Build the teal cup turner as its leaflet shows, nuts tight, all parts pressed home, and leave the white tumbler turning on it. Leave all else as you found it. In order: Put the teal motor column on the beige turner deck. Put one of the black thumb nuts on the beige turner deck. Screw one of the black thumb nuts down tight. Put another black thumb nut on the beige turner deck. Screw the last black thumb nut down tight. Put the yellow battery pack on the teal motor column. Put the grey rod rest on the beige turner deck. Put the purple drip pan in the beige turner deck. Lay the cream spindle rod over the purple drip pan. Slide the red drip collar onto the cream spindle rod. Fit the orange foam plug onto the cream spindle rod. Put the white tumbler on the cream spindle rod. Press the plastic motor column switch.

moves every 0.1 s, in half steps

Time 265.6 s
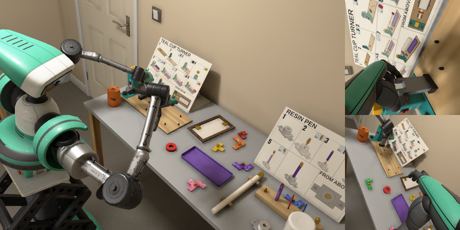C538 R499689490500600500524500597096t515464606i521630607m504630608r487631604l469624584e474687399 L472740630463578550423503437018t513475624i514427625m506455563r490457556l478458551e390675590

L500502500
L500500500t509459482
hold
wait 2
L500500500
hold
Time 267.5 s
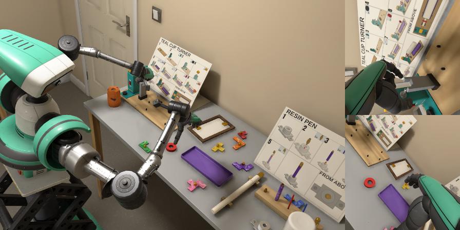C538 R526715498499600500550501587096t515475616i521615618m504616620r487616617l472613596e478690404 L472729624464580549421502439036t515487624i515415625m506456568r490458560l478460554e388670590

R575572520502524498500t500502501 L434434473482514495500t500504500i500497500m500500506r500503504l501502504e405452537
R573570520500522498500t500504502i500501500m500499500 L410438477477518492500i500501500m500501505r500502504l501502503e374458544
R573568520500522498500t500515505i500492503m500495501 L401442480475520492500i500503500m500501504l501501503e362476541
R575570520500524498500t500499500i500500501m501500500 L399444480473522492500i500504500e361494533
R575572520500524498500t500497499i500501500m500501500 L399444478473522492500r500500502l500500501e362508523
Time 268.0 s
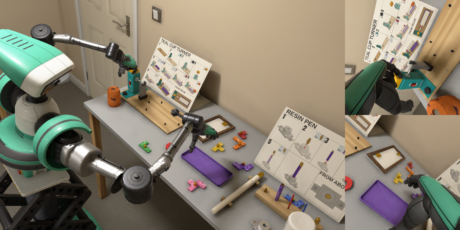C538 R545733503499600500567501574096t515482620i521613620m504614621r487616617l472613596e484695413 L449714617478590537411498454037t515489624i515417625m506457574r490460564l479461558e357662599

R561572517500518498500 L399442480475522492500l500500501e369522514
R545566512500514498500i500501499 L401442480475522492500r500499501l500500501e373530504
R524558506m500501500 L399444480472522494500r500499501
R510542503 L399444480472520494500
R502524502 L399444480472520494500
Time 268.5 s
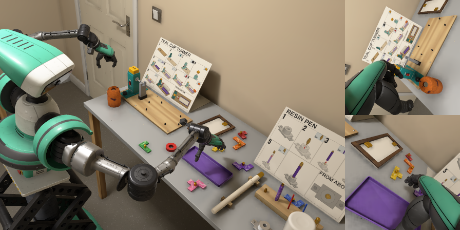C538 R553748505499600499573501569096t515479618i521615619m504615620r487616617l472613596e487699419 L425700611491598520404497472037t515489624i515418625m506457574r490460566l479461559e326671599

R502508500 L401444480473522492500
L403446482475522492500
L411452485476520494500
L431462488480516496500
L452472492486512499500
